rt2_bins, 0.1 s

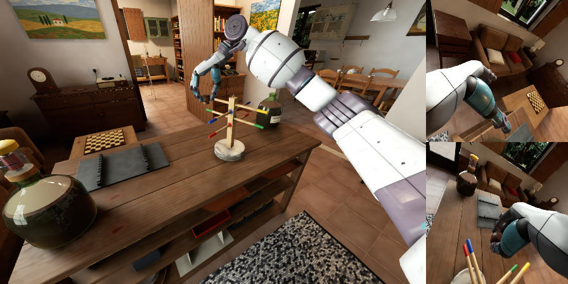R 834 -300 331, 0 1 -100, 41 91 1, 26, tips 22 36 153, 34 81 154, 9 82 154. L 649 532 358, 78 -37 -51, -23 -92 31, 119, tips 21 14 152, 30 -130 154, 6 -130 154. Base. Camera 244 -39 524, 75 -37 -55, -44 -90 0

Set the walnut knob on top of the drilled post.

0 127 110 137 128 128 127 231 128 128 128 128 128 128 128 128 128 128 128 128 128 128 128 0 128 128 128 128 128 128 128 128 128 128 128 128
